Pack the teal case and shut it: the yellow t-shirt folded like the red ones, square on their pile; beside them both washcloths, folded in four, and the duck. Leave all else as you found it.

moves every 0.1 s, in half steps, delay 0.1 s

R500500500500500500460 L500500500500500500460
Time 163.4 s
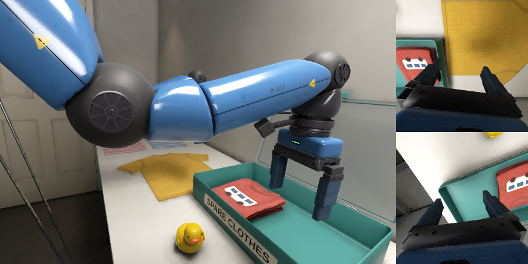C513 R549549330500600500467500594094e475506305 L498549432500600500467500594094e427515404

R496500500500502500460 L497502497500502500460
R489500500500506500460 L491504494500506500460
R481502499500512500500 L487506490500512500500
R475504497500516500460 L483508484500516500460
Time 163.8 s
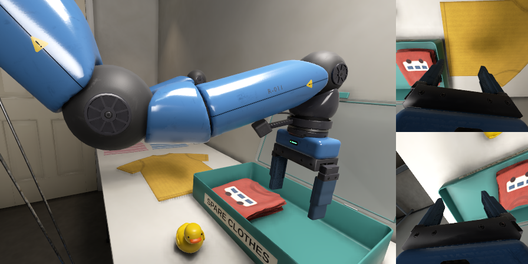C513 R548550330500600500470500595080e474507305 L497550431500600500470500595074e426515404

R469506496500520500467 L478512480500520500473
R462508498500524500500 L473516476500524500500
R456510497500528500500 L468518472500528500500
R452510496500530500500 L464520471500532500500
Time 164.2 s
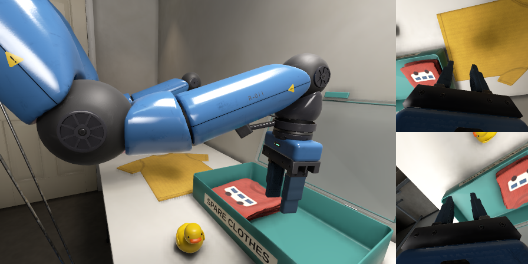C513 R540551330500600500486500599040e468511304 L492553426500600500486500599040e421518401

R450510495500532500500 L463520470500532500500
R450510495500534500500 L463518468500532500500
R450510495500534500500 L463516468500534500500
R450512495499532502500 L463514468500534500500
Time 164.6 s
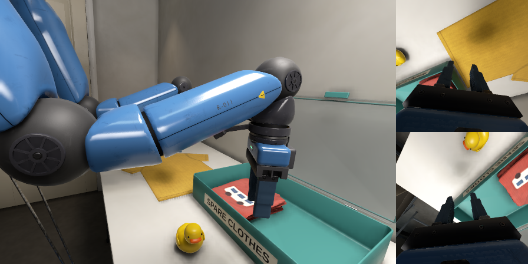C513 R529554329501600500511500599040e459517301 L484558419500600500511500599040e412522397

R450512495501532503500 L463514468500532500500
R449510497502534501500 L463512468499532502500
R449510497500534500500 L461510467499532502500
R450512495500532500500 L461508467500534500500
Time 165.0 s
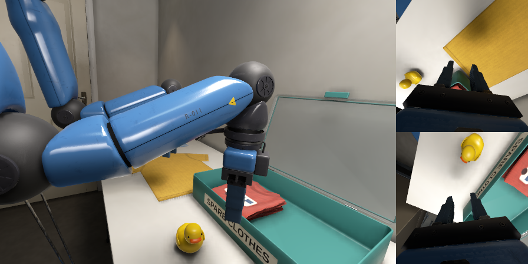C513 R518556328500600500536500593040e449521298 L475560412500600500536500593040e402524393

R450512495500532500500 L461508467500534500500
R450510495500532500500 L461506467500532500500
R450510495500532500500 L461506467498532499500
R449510497500532500500 L461508467498532499500
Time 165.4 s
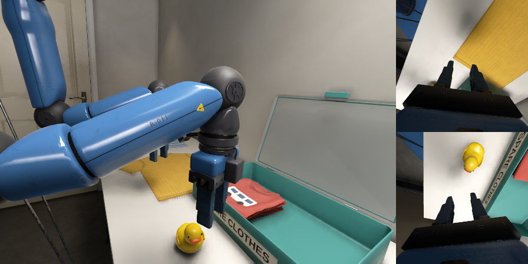C513 R507559327501600500558500581040e439524295 L467562405500600501558499581040e393526390

R451510498500534500500 L462508465499534502500
R452510496499534502500 L460506465499534502500
R450512495499532502500 L460504466500532500500
R450512495500532500500 L461504467500532500500
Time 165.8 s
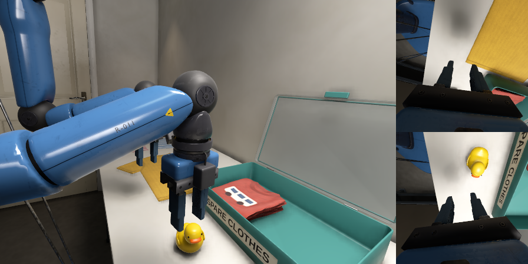C513 R496561326500600500577500564040e430526291 L458564398500600500577500564040e383526388

R452510496502532501500 L463502468500532500500
R456508497502528501500 L465502469500528500500
R462508498500524500500 L470502473500524500500
R468508498500520500500 L474502479500520500500
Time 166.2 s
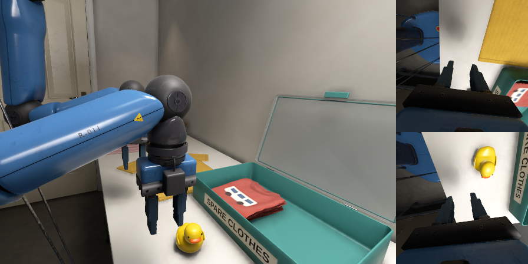C513 R486563325500600500589500545040e421526286 L450564391500600501590500544040e374526387

R477506499500516500500 L481500484498516499500
R483504500500512500500 L486500488497512501500
R490502498500508500500 L492500493499508502500
L497500497
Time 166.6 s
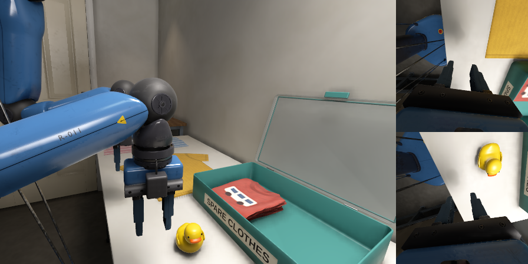C513 R481564325501600500594499534040e416526284 L446564387500600500594500534040e369525388

hold
hold
B500501500
B503507503
B507517508
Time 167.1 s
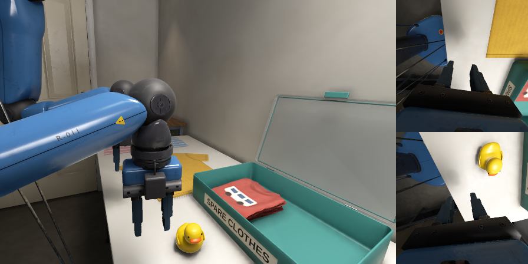C513 R481565325500600500594499533040e416526283 L446564387500600500594500533040e368525388

B511529513
B515540517
B518549521
B520555523
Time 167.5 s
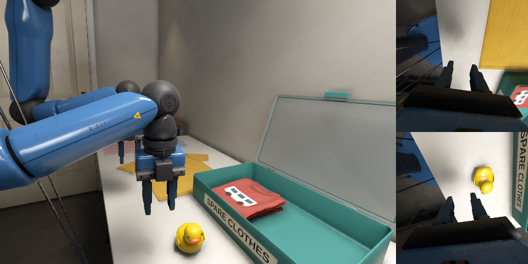C513 R482565344500600501593499538040e418526297 L444564404500600500593500537040e367525400

B521558525
B522559526
B521557525
B519553523
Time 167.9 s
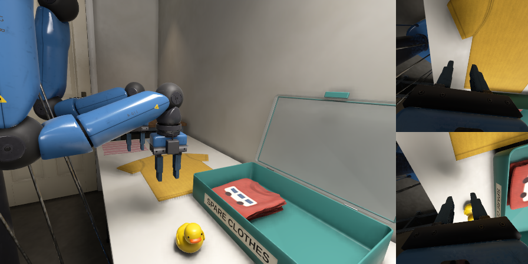C513 R480565380500600500589500545040e420526327 L438564437500600500590500545040e361525426

B517548521
B515540518
B512530513
B507519509
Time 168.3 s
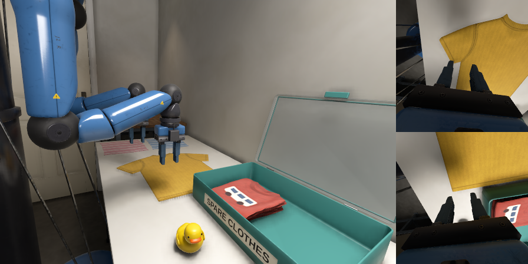C513 R477565408501600500587500550040e420526352 L431565462500600499587500550040e355525447

R501500492 B503508504
hold
hold
hold
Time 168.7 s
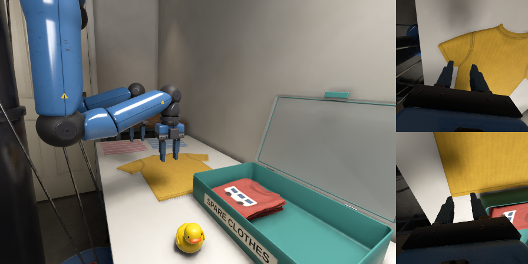C513 R476565412500600500586500551040e420526358 L430564466500600500586500551040e353525452

hold
hold
hold
hold
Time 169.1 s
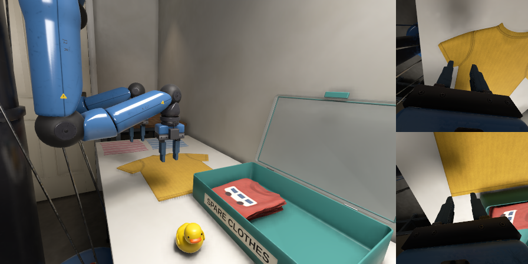C513 R476565412500600500586500551040e420526358 L430564466500600500586500551040e354525452

hold
hold
R497508497500500500495 L495508496500500500495
R495518496 L490518492
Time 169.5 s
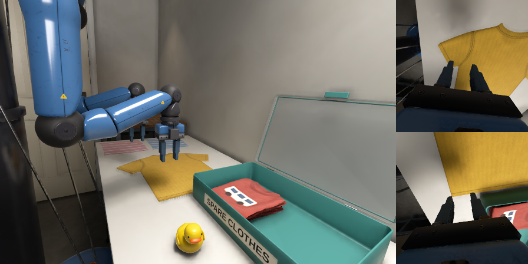C513 R476565411500600500586499551040e420526358 L430565465500600500586500551040e353525452

R494530493 L484528487
R491538490 L481536484
R490542487500502500500 L480542481
R492544488 L481542482
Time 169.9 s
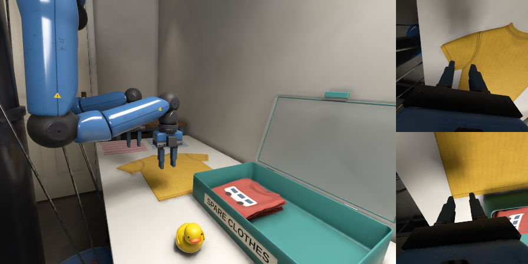C513 R474572410500600500586500551035e418526356 L426572462500600500586500551035e349524452

R493546491 L483544483500502500500
R492546493 L486546486
R494546493 L486548488
R496546494 L487546488
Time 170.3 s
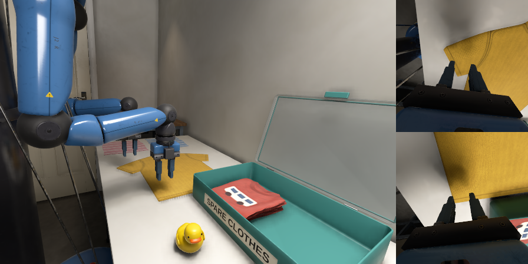C513 R473582408500600500586500550035e415525353 L423582459500600500587500550035e344523453

R496544494 L489546489
R495542496 L490544492
R496534499 L493534495
R498522499 L497524497
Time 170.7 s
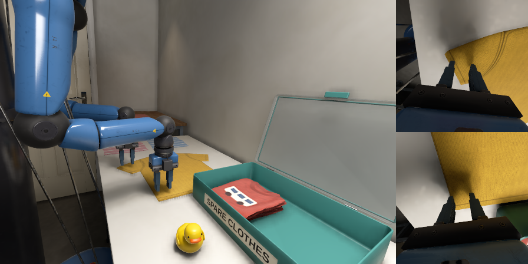C513 R472592406500600500586500550035e414525352 L420592457500600500587500550035e342522453

R498510499 L499512497
hold
R500500500
hold
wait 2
